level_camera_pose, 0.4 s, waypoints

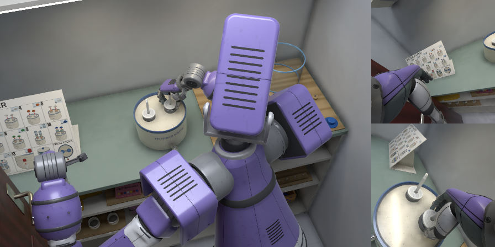R -96 1150 1027, -1 100 1, -85 -2 53, 44, tips 15 17 124, 24 76 126, 7 76 125, -10 42 57. L -409 995 605, 0 100 0, 61 0 -80, 96, tips 15 12 123, 21 -106 124, 4 -106 125, -13 -107 122. Base. Camera 1307, -2 78 63, 100 3 0
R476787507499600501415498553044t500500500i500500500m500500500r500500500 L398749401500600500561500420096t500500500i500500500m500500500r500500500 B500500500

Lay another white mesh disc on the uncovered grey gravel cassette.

R476789507498600501415498553048t500498500i500501500m500501500r500499501
